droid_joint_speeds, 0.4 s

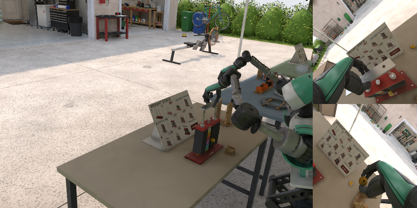R joints 131 66 -83 94 87 -90 27, 540 -336 363, 0 -1 -100, 100 0 0, 22, tips 15 28 124, 23 66 125, 6 66 126, -10 43 56, -22 42 51. L joints 124 17 -81 85 79 -87 57, 550 -44 327, 1 1 -100, -98 21 -1, 26, tips 15 -26 124, 24 -67 126, 7 -67 125, -10 -43 56, -22 -42 51. Torso joints 188. Base. Camera 230 1488 907, 37 -85 -37, -91 -41 5

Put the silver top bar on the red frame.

[0.00, -0.01, 0.00, -0.01, 0.00, 0.00, 0.00, 0.92, 0.000, 0.000, 0.000, 0.000, 0.000, 0.000, 0.000, 0.000, 0.000, 0.000, 0.000, 0.000, 0.000, 0.000, 0.000, 0.01, 0.02, -0.06, 0.03, 0.02, 0.05, 0.02, 0.89, 0.000, 0.000, 0.000, 0.000, 0.000, 0.000, 0.000, 0.000, 0.000, 0.000, 0.000, 0.000, 0.000, 0.000, 0.000, 0.000, 0.000, 0.000, 0.000]
